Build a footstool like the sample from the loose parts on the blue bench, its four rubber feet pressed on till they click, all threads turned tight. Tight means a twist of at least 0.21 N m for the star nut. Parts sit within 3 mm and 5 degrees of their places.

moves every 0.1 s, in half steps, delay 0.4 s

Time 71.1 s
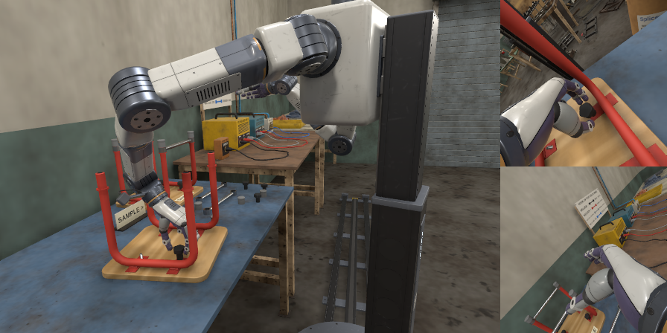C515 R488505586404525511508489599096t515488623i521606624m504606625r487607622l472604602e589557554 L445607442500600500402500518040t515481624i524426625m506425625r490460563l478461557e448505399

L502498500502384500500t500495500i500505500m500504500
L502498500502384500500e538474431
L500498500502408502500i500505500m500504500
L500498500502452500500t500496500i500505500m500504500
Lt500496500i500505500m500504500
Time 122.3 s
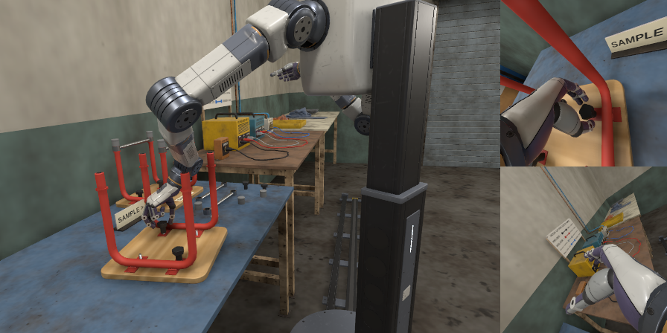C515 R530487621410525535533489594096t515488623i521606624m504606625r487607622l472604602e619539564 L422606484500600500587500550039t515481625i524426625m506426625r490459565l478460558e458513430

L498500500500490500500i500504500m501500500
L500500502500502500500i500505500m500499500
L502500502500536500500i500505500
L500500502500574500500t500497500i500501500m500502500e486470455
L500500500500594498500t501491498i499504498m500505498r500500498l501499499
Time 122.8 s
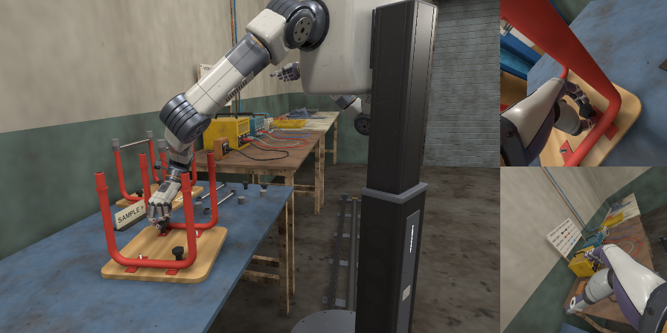C515 R530487621410525535533489594096t515488623i521606624m504606625r487607622l472604602e619539564 L422607484499600500549501587029t515476624i524432625m506432626r490460566l478461559e460518439

L502500500500598498500t501484496i499507497m500508497r500500497l501499497
L502500498500600500500t501484496i499508497m500509497
L502498498500600500500t500487497i499507498m500507497r500500497e489448445
L500498498500598500500t500486497m500508497r500500497l501500498
L500498500502598500500l501499498
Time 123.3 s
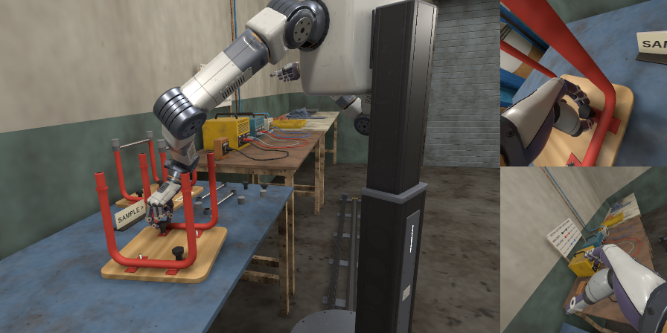C515 R530487621410525535533489594096t515488623i521606624m504606625r487607622l472604602e619540564 L421607485500600500579500562027t515476624i524435626m506433625r490460566l478461559e458514432

L500498498502600500500r500500497l500500498
L500498498502600500500l500500498
L498498498502598500500t499486496r500499497l500500498
L498498498500592500500
L498498498500560500500
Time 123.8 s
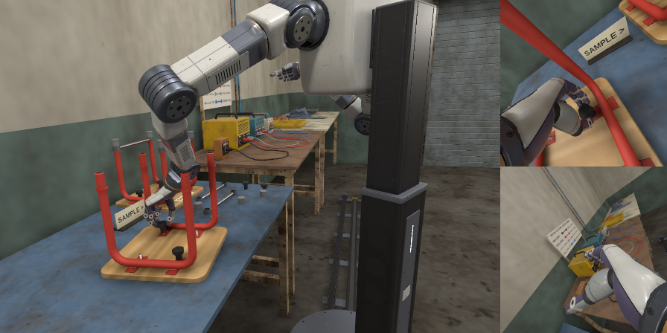C515 R530487621410525535533489594096t515488623i521606624m504606625r487607622l472604602e619539564 L422607485500600500598500480025t516474624i524436625m506434625r490460561l479460555e455502419

L496498500500528500500t499490498i499505499m500506498l500499499
Lt500497499i500502499m500502499l500499500
L496500500502504500500t500501500i500499500m500499500r500500501l500500501
Lt500503500i500497500m500497500l500501501
L498500500500496500500t499504500i500495500m500495500
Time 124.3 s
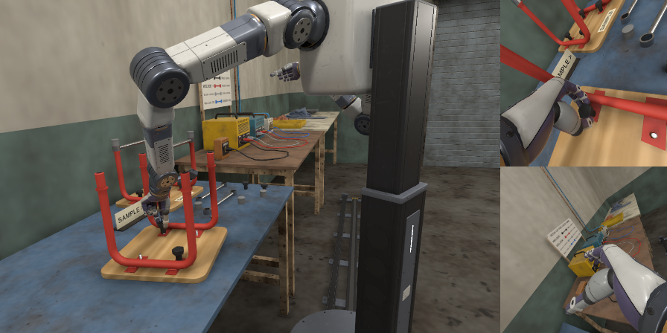C515 R530487621410525535533489594096t515488623i521606624m504606625r487607622l472604602e619539564 L422607485500600500555500417024t516474624i524435625m506433625r490459558l479460553e453495416

L498500500500464500500t499505500i500492500m500494500r500501503l500500502e502504498
L500500502500428500500t499503500r500502503l500500503
L498498500500404500500r500502503l500500503
L496498502500398500500m499495501r500500502l500500503
L500502500500400500500m500498500r500500502
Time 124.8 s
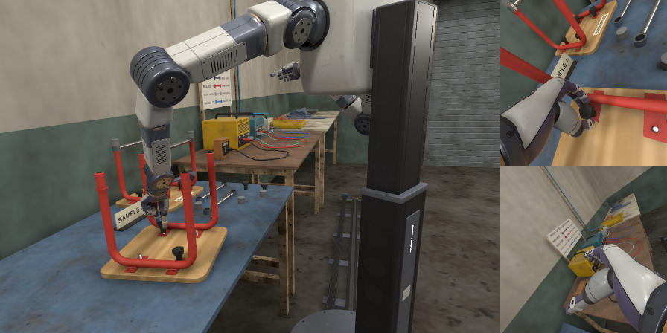C515 R530487621410525535533489594096t515488623i521606624m504606625r487607622l472604602e619539564 L422607484500600500552501415031t516477624i524432625m506430625r490459559l478460553e453495416

L502502502500400500500m500500501r500500502e507546539
L502502500498400500500m500501500r500500502l501500501
L500500502498400500500r500500502
L502500500498400500500l501501502
L502500500500400500500t500496501i500504501m500505500r500499502e509546563
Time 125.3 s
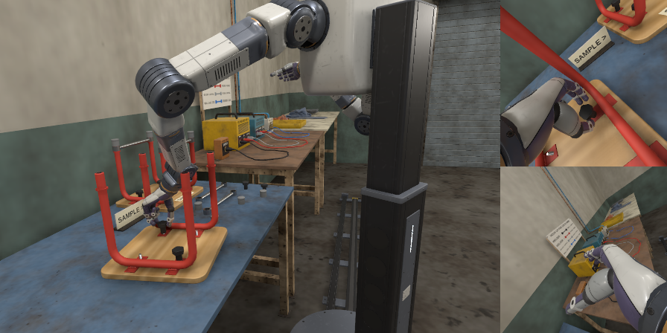C515 R530487621410525535533489594096t515488623i521606624m504606625r487607622l472604602e619539564 L421606485499600501596501473040t515480624i524426625m506425625r490460563l478460557e456501417

L502502500500400500500i500504500r500499501
L500500500498406500500i500505500m500505500
L502500500498438498500t500495500i500506500m500505500
Lt499494500m500505500
L500500500i500505500m500501500
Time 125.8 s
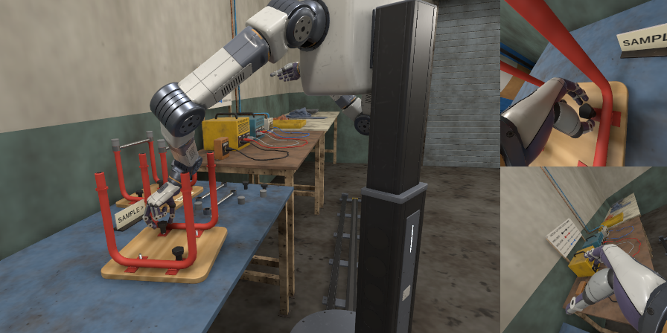C515 R530487621410525535533489594096t515488623i521606624m504606625r487607622l472604602e619540564 L422607484499600501577500563036t515479624i524427626m506428625r490460566l479461560e459515433

Lt500496499i499502499m500502499
Lt501489497i499505499m500505498r500500498l500500498
Lt502483495i498508498m500509497r500500497
L500500500500508500500t502481495i499509498m500509497l501500497
L500500500500544500500i499510497m500510496r500500497
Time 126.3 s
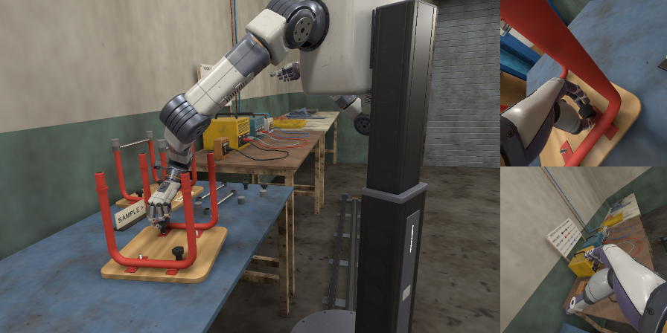C515 R530487621410525535533489594096t515488623i521606624m504606625r487607622l472604602e619539564 L422606484500600500550500587027t515475625i524433626m506433626r490460566l479461560e460519439

L498500500500586500500t502482495r500500497l501500497e487464447
L498500500500612500500
L498500500500618500500m500509497r500500497l500500498
L498500500502618500500i498508498r500500497l500500498
L498500500502618500500e487438441
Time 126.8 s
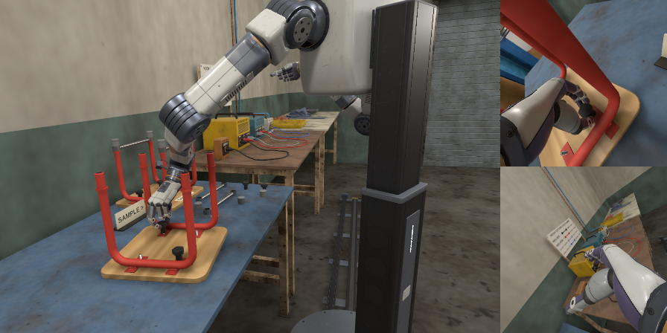C515 R530487621410525535533489594096t515488623i521606624m504606625r487607622l472604602e619540564 L422607484500600500560500580025t515473625i524434626m506433625r490460563l479461557e460518437

L498498500502616500500r499499498l500499498
L498498502500616500500
L498500502500616500500
L500500500502610500500t499481494r500499499l500499499
L498498500502572498500
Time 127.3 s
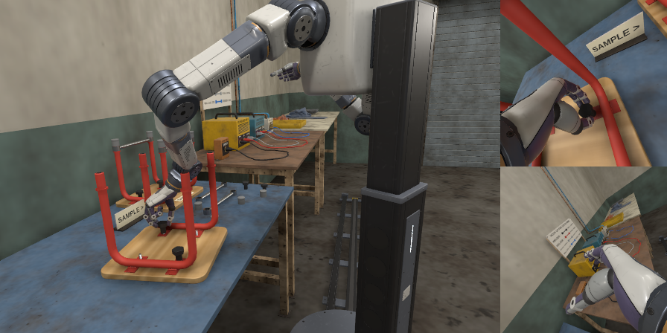C515 R530487621410525535533489594096t515488623i521606624m504606625r487607622l472604602e619539564 L422607484500600500600500493024t516474625i524434625m506434625r491460559l479461553e456504420

L498500500502532498500t499486496i499507498m500506498
L498500502500508500500t500495499i500503499m500502499
L500500500500504500500t500501500i500499500m500499500r500501501l500501501
L500500500500504500500t500503500i500497500m500497500
L500500502502498500500t500505500i499495500m500495500
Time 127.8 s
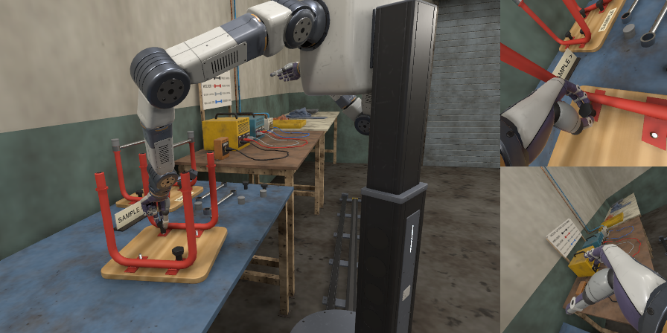C515 R530487621410525535533489594096t515488623i521606624m504606625r487607622l472604602e619539564 L422607484500600500556500417024t517473624i524434625m506434625r490459557l478459552e453495416

L498500502500464500500t499507500i499492500m500492500r500500502l500500502e506508495
L500500500500426500500t499504500i500494500m500494500r500499505l500500503
L498498500500404500500i500497500e510526505
L496498500500400500500t499499500r500500503
L498502502500400500500i500501500r500500502l500500502
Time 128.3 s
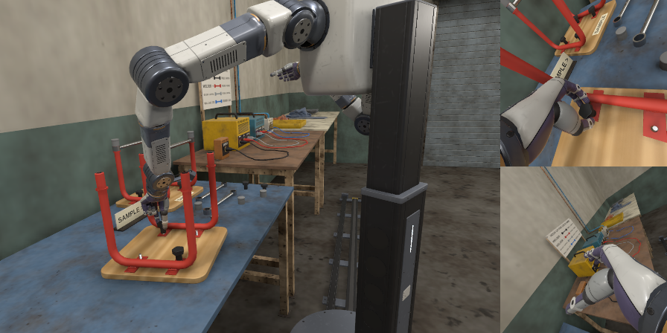C515 R530487621410525535533489594096t515488623i521606624m504606625r487607622l472604602e619539564 L422607484500600500552500414031t517477625i524431625m506431625r490460558l478460553e453495416

L500502500498400500500r500500502
L500500500498398500500m500501500e506550547
L502500498498398500500r500500502l501500502
L500500500498400502500
L500500500498400500500t500494500i500505500m500505500l501501502
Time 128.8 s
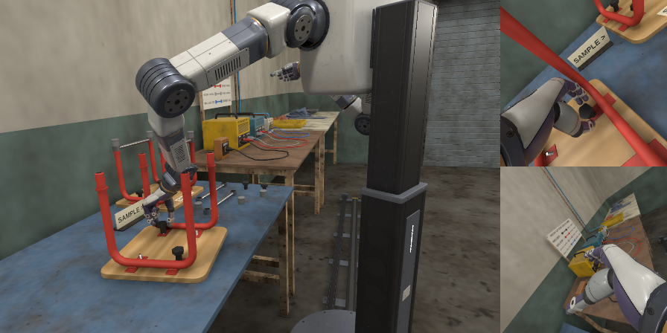C515 R530487621410525535533489594096t515488623i521606624m504606625r487607622l472604602e619539564 L422607485500600501596500473040t516481625i524426625m506425625r490459563l478460556e456501417

L500500502498400500500e512542569
L500500500498406500500t500494500i500505500m500505500
L500500500498436500500t500495500i500505500m500505500
L500500500498468500500t499500500i500505500m500505500
L500500500500490500500t500497499i500502499m500501499
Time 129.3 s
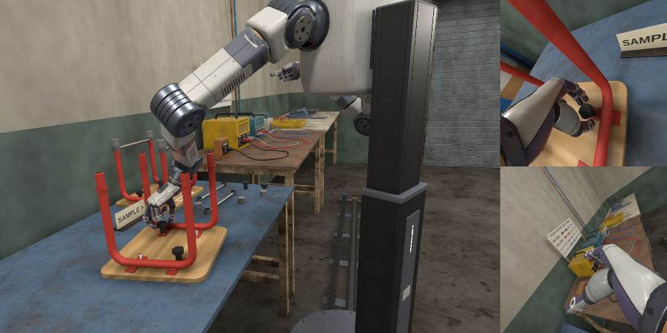C515 R530487621410525535533489594096t515488623i521606624m504606625r487607622l472604602e619540564 L422607484499600501583500556037t515479625i524427625m506427625r490459566l479460559e459514430

L500500500500500500500t501489497i499503499m500503498r500500499l500500499
L500500500500534500500t502482495i499506498m500506497r500500497l500500497
L500500500500572500500t502482495i499508498m500508497
L500500498500596500500r500500497e483460438
L498498498500600500500r500500497l501499498
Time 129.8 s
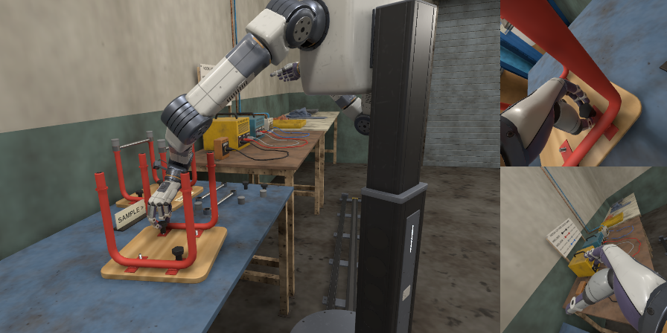C515 R530487621410525535533489594096t515488623i521606624m504606625r487607622l472604602e619539564 L422607484500600500548500588027t514475625i524433626m506432626r490459566l479461559e460519439

L498498500500600500500l501499498
L498500500500598500500r500500497l501499498
L498498500502598500500r500500497l500500498
L498498500502598500500e488446459
L498498502502600500500r499499497l500500498
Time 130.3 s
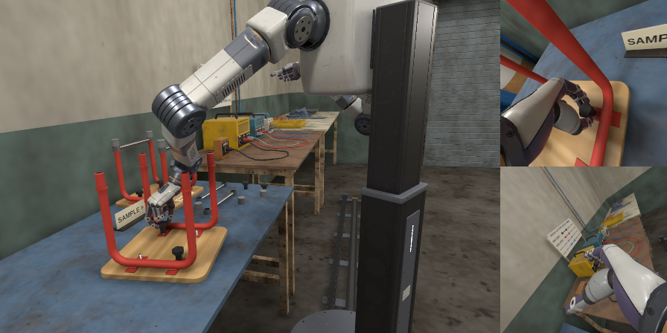C515 R530487621410525535533489594096t515488623i521606624m504606625r487607622l472604602e619539564 L422607484500600500592500539025t515473624i524433625m507433625r490459561l479460556e457510426

L498498502500600500500
L498498502500600500500
L498498502502594498500r500499499l500499499
L498498502502562498500
L498498502502528500500t501487497i499506499m500505499
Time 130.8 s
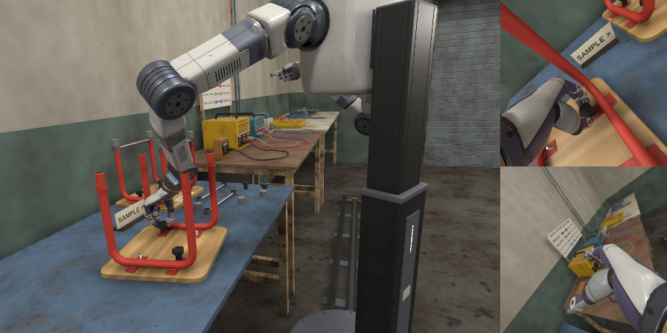C515 R530487621410525535533489594096t515488623i521606624m504606625r487607622l472604602e619539564 L422607484500600500593500463025t515473624i524433625m507433625r490459558l479460553e455500417

L500498502500508500500t500495499i500502499m500502499
L500500502500504500500t500501500i500499500m500499500r500501500l500501501
L500500502500504500500t500503500i500497500m500497500
L500500502500496500500t500505500i500495500m500494500
L500500502500462500500t499505500i500494500m500493500r500501502l501501503
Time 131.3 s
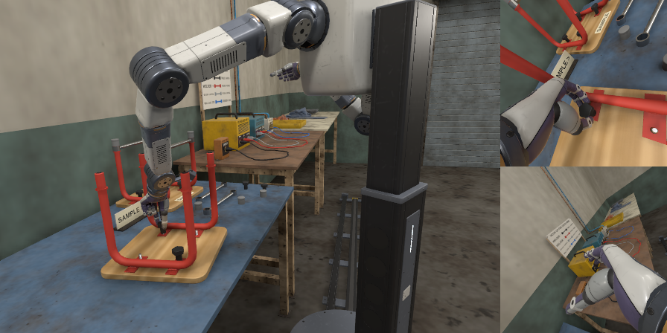C515 R529487621410525535533489594096t515488623i521606624m504606625r487607622l472604602e619539564 L422607484500600500553500415025t516473624i524433625m507433625r490458556l478459551e453495416

L500500500500426500500m500496500r500501506l501501504e513520493
L498500498500406500500r500501505l500501503
L494498499500400502500m499497501l500500502
L498502500500398500500r500500502l500500502e508542527
L500502500500398500500r500500502
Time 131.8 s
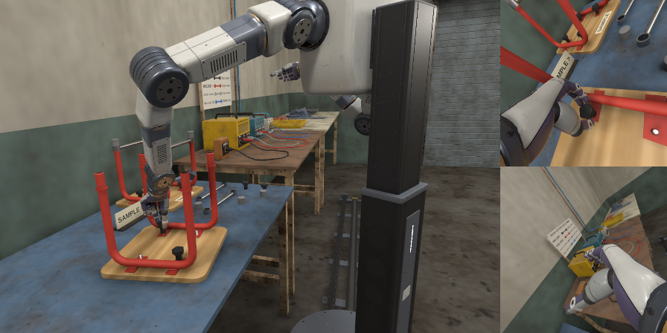C515 R530487621410525535533489594096t515488623i521606624m504606625r487607622l472604602e619539564 L422607485500600500559500419035t515479624i524428625m507429625r490459557l478460553e454495415

L500500500498400500500m500501500r500500502
L502500498498400500500m500501500r500500502l500500502
L500500498498400500500r500500502e511550559
L500502498498400500500t500494500i500505500m500506500l501500502
L500502500498400500500
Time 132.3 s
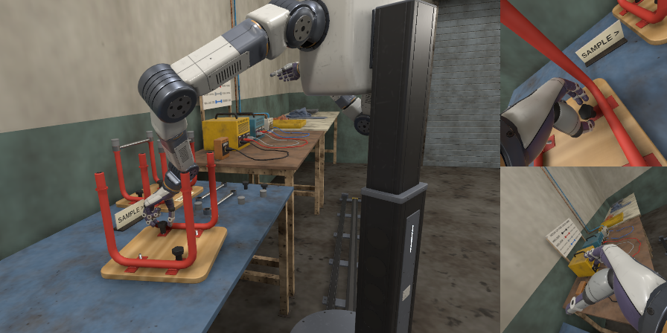C515 R530487621410525535533489594096t515488623i521606624m504606625r487607622l472604602e619539564 L422607485500600501600500499040t515481625i524426625m506426626r490460563l478461557e457507421

L502502500498406500500m500506500e510538565
L502500500498438500500t500495500i500505500m500506500
Lt500498500m500501500
Lt500501500i500505500
Lt500498500i499500500m500503499
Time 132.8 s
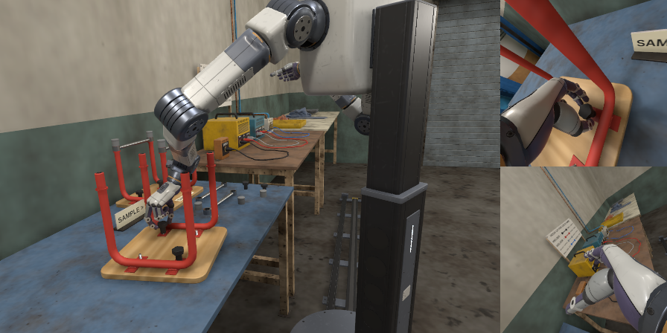C515 R530487621410525535533489594096t515488623i521606624m504606625r487607622l472604602e619539564 L422607484500600501572500570032t515477625i524429625m506430626r490460565l479461560e460517433

L502500500t501491498i499502499m500506498r500499500l500500499
L500500500500524500500t501484496i499505498m500508497r500500497l500500497
L500500500500566500500t502483495i499507498m500509497
L500500500500602500500t501484496i499508498r500500497
L500500500500614500500r500500497l501499498e484446430
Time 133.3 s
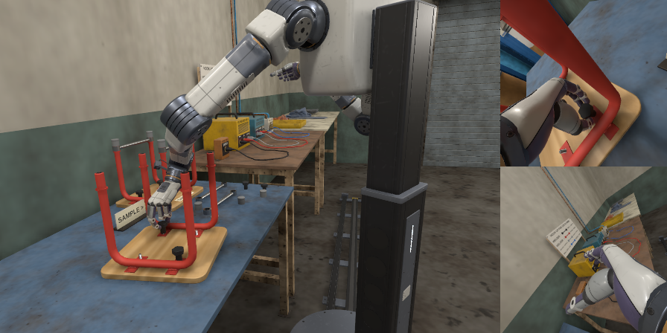C515 R530487621410525535533489594096t515488623i521606624m504606625r487607622l472604602e619540564 L422607484500600500550500586028t515476625i524433626m506433626r490460566l479461560e460519439

L500500500500616500500m499509497r500500497l501499498
L498500500502616500500t501482495m499510496l501499498
L500500500502616498500r500500497l500500498
L500498500500616498500m500509497l500500498
L498500500500618500500t500482495r500499497l500500498e486448473
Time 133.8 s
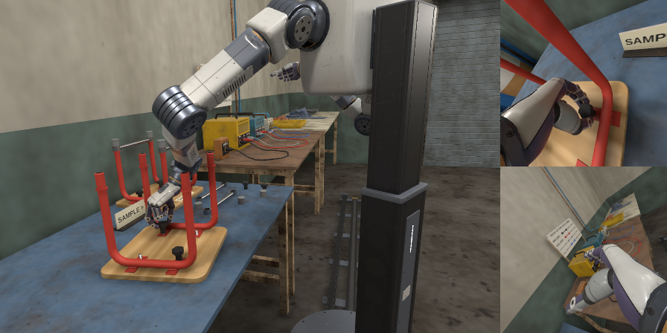C515 R530487621410525535533489594096t515488623i521606624m504606625r487607622l472604602e619539564 L422607484500600500590501543025t515473624i524434625m507433626r490460562l479461556e458513428

L498500500502618500500
L498498500502592498500l500499498
L498498500502550498500
L498500500502518500500t500491498i500504499m500505498l500500499
Lt500499500i500501500m500501500l500501501
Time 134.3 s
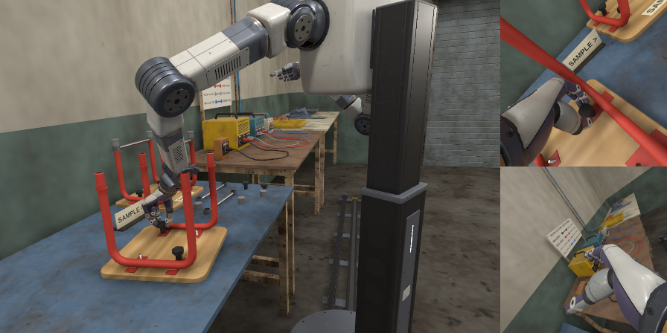C515 R530487621410525535533489594096t515488623i521606624m504606625r487607622l472604602e619539564 L422607484500600499583500445024t515474624i524434625m506434625r491460558l479460553e455499416

L498500502500504500500t500502500i500498500m500498500
Lt500504500i500496500m500496500
L498500502500482500500t500506500i500493500m500492500r500501502l500500502
L500500500500444500500t499505499m500494499r500502503l501502503
L502500500500414500500r500501506l501501505e514524495
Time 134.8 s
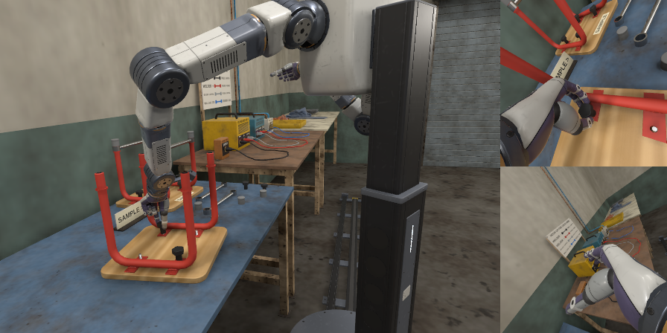C515 R530487621410525535533489594096t515488623i521606624m504606625r487607622l472604602e619539564 L422607484500600500552501415026t515474625i524434625m506433626r491459557l479459551e454495415

L496498498500400500500t500501500m499497500
L496500502500400500500t500499500
L498502500500400500500r500500502l500500502
L500500500498400500500t500499500e506548543
L502500500498398500500m501501500r499500502l500500502
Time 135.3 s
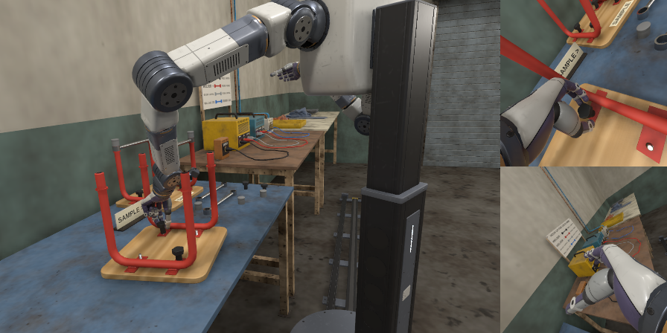C515 R530487621410525535533489594096t515488623i521606624m504606625r487607622l472604602e619539564 L422607484500600500576500435039t515481624i524427625m506427625r491461560l479461555e455498415

L500500502498400502500
L500500502498400500500
L500500500498400500500t500495500i500505500m500505500r500499501e512546567
L500500500498400500500m500505500
L500500500498420500500m500505500
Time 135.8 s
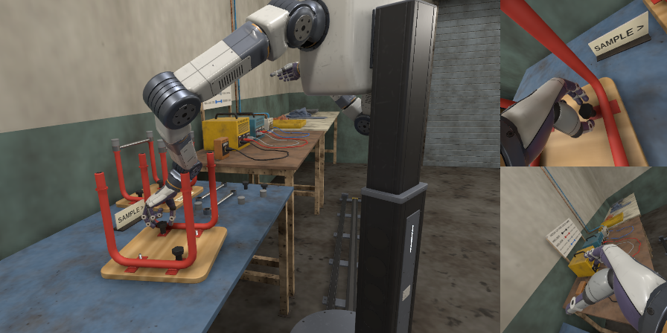C515 R530487621410525535533489594096t515488623i521606624m504606625r487607622l472604602e619539564 L422607484500600501599500516039t515480624i524426625m506426625r491461564l479461559e458508422

L502500500498454500500t500496500i500505500m500505500
L500500500500482500500t500496500m500506500
L500500502500492500500i500505500m500501500
L500500502500516500500i499501499m499503498
L500500502500556500500t501490498i499504499m499505498r500500498l500500498
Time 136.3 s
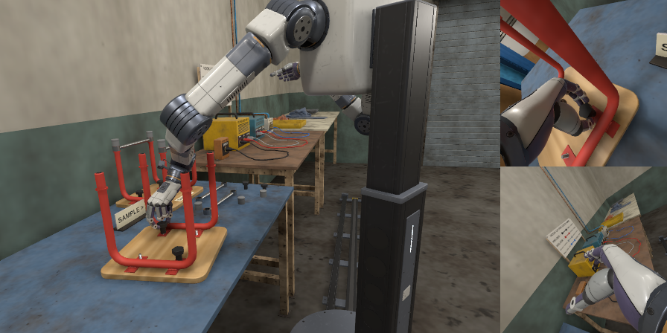C515 R530487621410525535533489594096t515488623i521606624m504606625r487607622l472604602e619539564 L422607484500600500555500584030t515476624i524431625m507431625r490460566l479461560e461519437

L500500500500586500500t502485496i498507498m499509497r500500497l501500497e483464442
L500500498500598500500t501484495i499508498m500509497
L500500498500598500500t500486496m500509497r500500497l501499497
L500500500500598500500t500484496i499508498m500509497r500500497
L500500500502600500500t499483495l500500498e487444447
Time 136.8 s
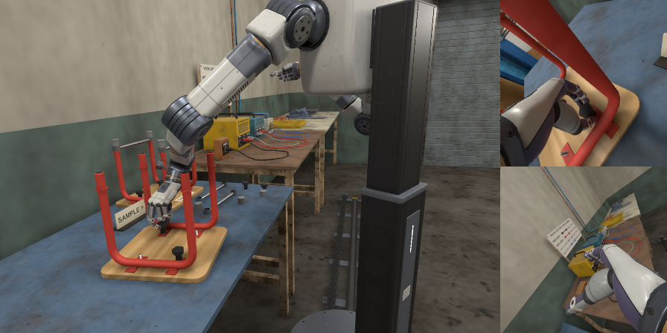C515 R530487621410525535533489594096t515488623i521606624m504606625r487607622l472604602e619539564 L422607485500600500561500579026t515474625i524433625m506432625r490460566l479461559e461519436

L500500500502600500500m500509497r500500497l500500498
L500500498500598500500l500500498
L500500498500598500500
L498500500500598498500r500499498l500499498
L498500500502600498500
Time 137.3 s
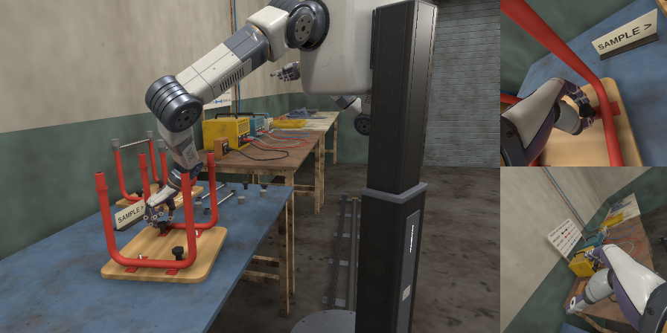C515 R530487621410525535533489594096t515488623i521606624m504606625r487607622l472604602e619540564 L422607485499600500600501505024t516473624i523435625m506434625r490460561l479460555e457507421

L498500500502580498500
L498500500502542500500t499483495r500499499l500499499
L498500500500514500500t500491498i500504499m500505498
L498500500500504500500t500499500i500499500m500500501r500500501l500500501
L498500500500504500500t500502500i500498500m500498500r500501501l500501501
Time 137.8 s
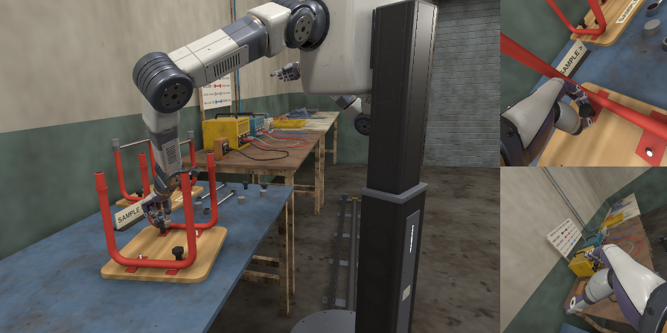C515 R530487621410525535533489594096t515488623i521606624m504606625r487607622l472604602e619539564 L422607485500600500568500427024t515473624i523435625m506434625r490459558l479459552e455497415

L498500500500504500500t500504500i500496500m500496500
L498500500500482500500t499506500i500493500m500493499r500500502l500500501
L498500502500444500500t499506500r500500504l501502503e511514493
L502500500500414500500t500503500r500501504
L496498500500402500500r500502503l501502503
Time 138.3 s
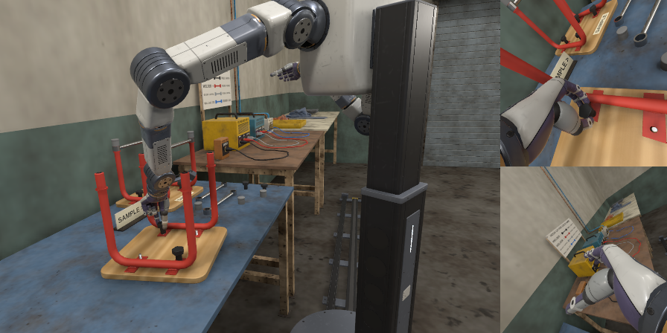C515 R530487621410525535533489594096t515488623i521606624m504606625r487607622l472604602e619539564 L422607484500600500552500414027t516475624i524433625m506433626r490459558l478459552e454495416

L498500500500400500500t500499500r500501503l500500502
L500502502500400500500l500500502e507546533
L500502502498400500500l500500502
L500500502498400500500r500499501
L500500500498398500500r500499501l500500502
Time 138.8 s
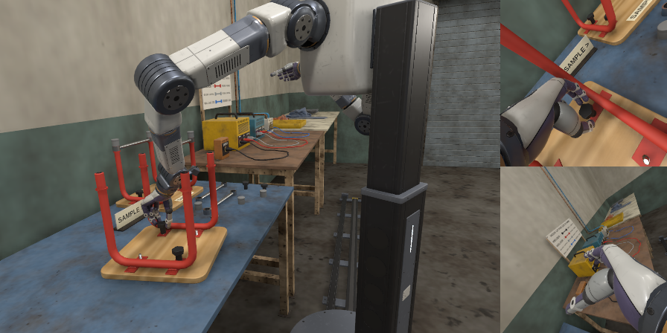C515 R530487621410525535533489594096t515488623i521606624m504606625r487607622l472604602e619539564 L422607484500600500586500449039t515481624i524426625m506426625r491461562l479461556e456499415

L500500500498398502500e513550563
L500500500498400502500t500495500i500504500m500505500r499500501
L500500502498400500500
L502500502498422500500t500495500i500504500
L502500502500458500500t500496500i500504500m500505500
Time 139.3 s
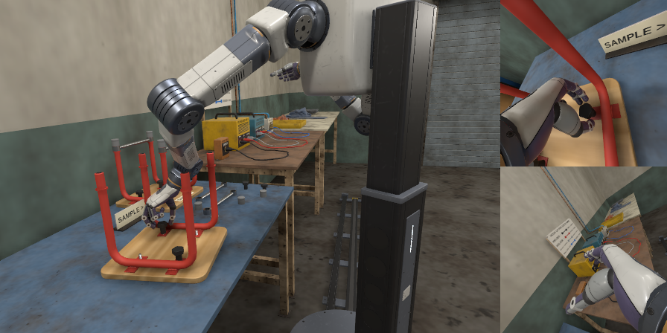C515 R530487621410525535533489594096t515488623i521606624m504606625r487607622l472604602e619540564 L422607484500600501594500533039t515480624i524426625m506426625r491460565l479462558e459512425

Lt500496500i500504500m500505500
Lt500496500i500505500m501500500
L500500500t500497499i500501500m500501499
L500500500498508500500t500490497i499503499m500504498r500499498l501499498
L498500500500546500500t501488497i499504499m500506498r500500497
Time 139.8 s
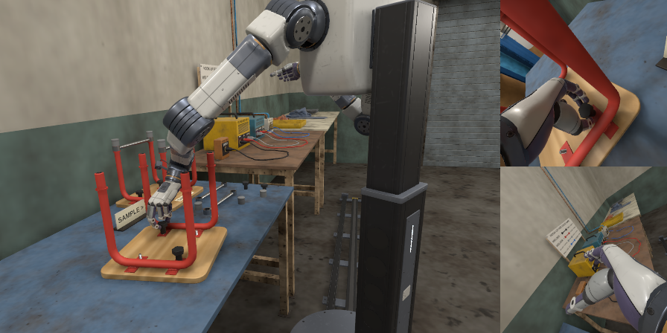C515 R530487621410525535533489594096t515488623i521606624m504606625r487607622l472604602e619540564 L422607485500600500551500586029t515475624i524431625m506430625r490460566l478461559e462521438

L498500500500588500500i499505498l501499497e483462442
L500500498500612500500i499506498m500507498r500500497
L500500498500618500500t500487497m500507498r500500497l501500498
L500500498500616500500t500485496i499506499m500507498l500500498
L498498500500618500500t499483495i499507499m500508498r500500497l500500498e485434440
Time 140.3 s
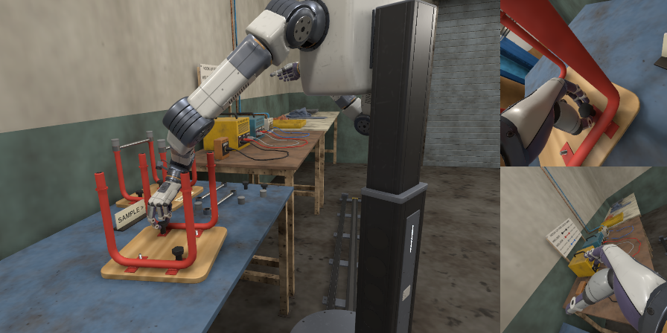C515 R530487621410525535533489594096t515488623i521606624m504606625r487607622l472604602e619540564 L422607485500600500560500580025t516473624i524433625m506432625r490460564l479461558e462520436

L498498500500618500500l500500498
L498500500502618498500i500506498r500499497l500499498
L498500500502618498500m500507497l500499498
L498498500502610500500
L498498500502572500500
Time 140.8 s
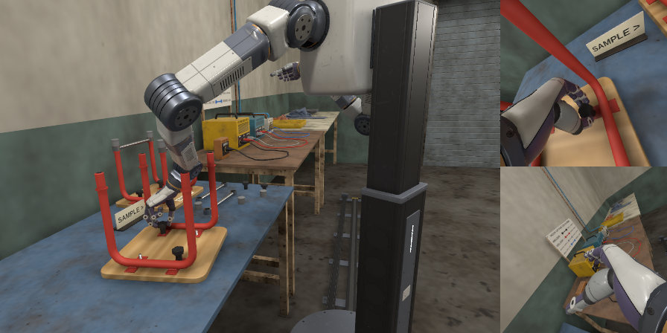C515 R530487621410525535533489594096t515488623i521606624m504606625r487607622l472604602e619539564 L422607485500600500600500494024t517473624i523434625m506433625r490460560l479460555e457506419

L498498500502532500500t499487497i499504499m500506498r500499499l500499499
L498498502500510500500t500496499i500502500m500502500l500499500
L498500502500506500500t500501500i500499500m500499500r500500501l500500501
Lt500503500i500497500m500497500r500501501l500501501
L498500500500496500500t499504500i500495500m500495500
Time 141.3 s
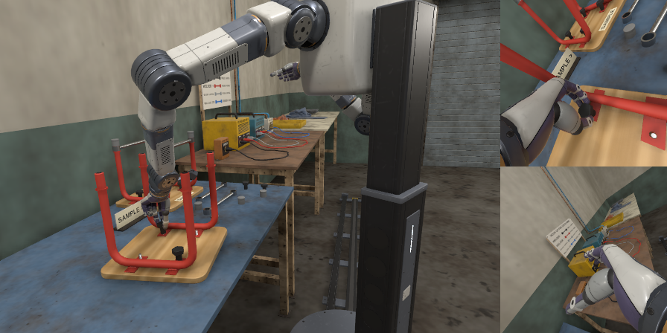C515 R530487621410525535533489594096t515488623i521606624m504606625r487607622l472604602e619539564 L422607484500600500556500417024t516473624i524434625m506433625r490459557l478459552e454496415

L498500500500464500500t499506500i500494500m500494500r500501502l500500502e509510493
L500500500500428500500t498506500m500496500r500502503l500500503
L500500500500406500500t499503500r500500506l500500503
L496500500500400500500m499496500l500500503e511536513
L500502502500400500500t500499500m500499500r500500503l501502503
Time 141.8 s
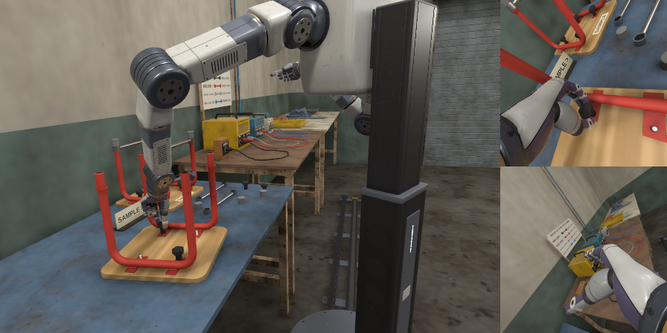C515 R530487621410525535533489594096t515488623i521606624m504606625r487607622l472604602e619539564 L422607484500600500554500416032t516477624i524430625m506429625r490460558l478459553e454496415

L498500502500400502500r500500502l501501503
L502500500498400500500r500500502
L502500500498400500500e509552555
L502500500498400500500
L498500500498400500500t500495500i500504500m500505500
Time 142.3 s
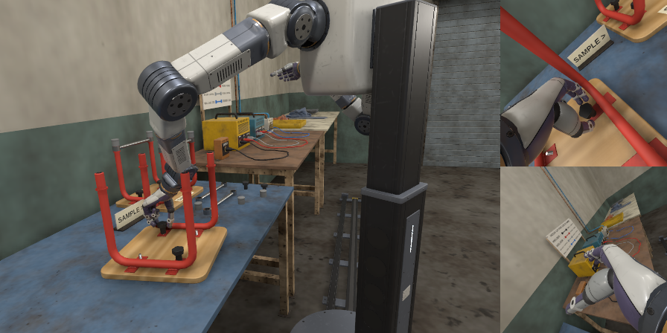C515 R529487621410525535533489594096t515488623i521606624m504606625r487607622l472604602e619539564 L422607485500600501598500481039t515481624i524427625m506425625r490460564l478460558e458506418

L500502500498400500500
L502500500498406500500t500495500m500505500
L502500502498436500500t500496500i500504500m500505500
L502500500500468500500t500496500m500505500
L500500500500490500500t500496500i500504501m499500500
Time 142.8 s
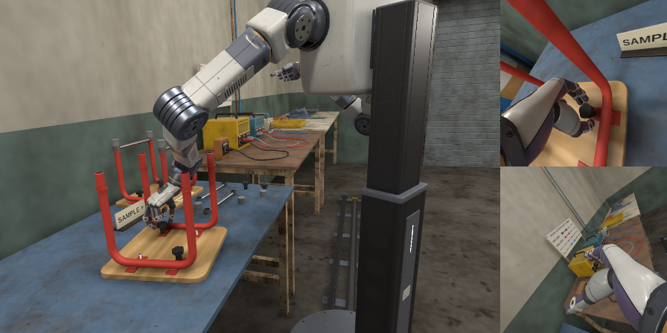C515 R530487621410525535533489594096t515488623i521606624m504606625r487607622l472604602e619539564 L422607484500600501583500556037t515479624i524427625m506427625r490460566l478460559e460516429

L500500500500502500500t500497499i499500500m500502499e496494502
L500500502500536500500t501491498i499503499m500504498r500499498l501500499e490482479
L500502500500572500500t501488497i499505498m500507498r500500497l501500497
L500500498500594500500
L500500498500598500500m500507498r500500497
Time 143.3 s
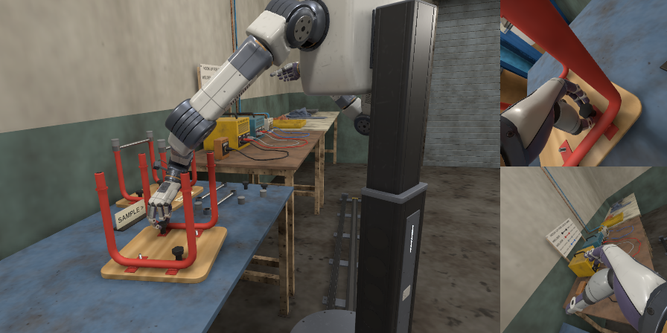C515 R530487621410525535533489594096t515488623i521606624m504606625r487607622l472604602e619539564 L422607484500600500548500588027t515474625i524433625m506432626r490460566l478460559e463522438

L500500498500600500500t499487497i499505499m500508498r500500497l500500498
L500500500500600500500t499485496i499506499m500508497l500500498e483444444
L500500500500600500500t499483495m500509497r500500497l500500498
L498500500500600500500i499506498l500499498
L498500498502600498500r500499497l500499498
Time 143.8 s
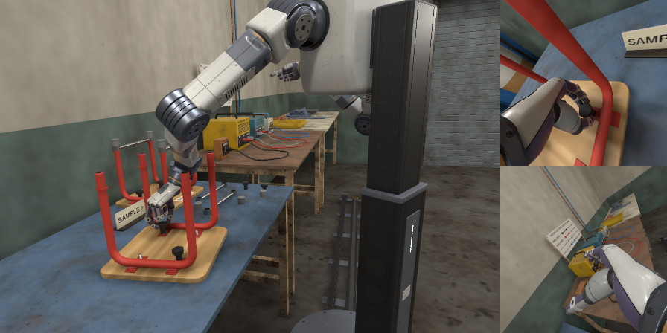C515 R530487621410525535533489594096t515488623i521606624m504606625r487607622l472604602e619539564 L422607485500600500592500540025t517473624i524434625m506433625r490460562l479460556e460513425

L498500500502600498500l500499498
L498500500500600500500
L498500500500592500500t499484495r499499499l500499498
L498500500502562500500
L498500500502528500500t499488497i500504499m500507498r500499499
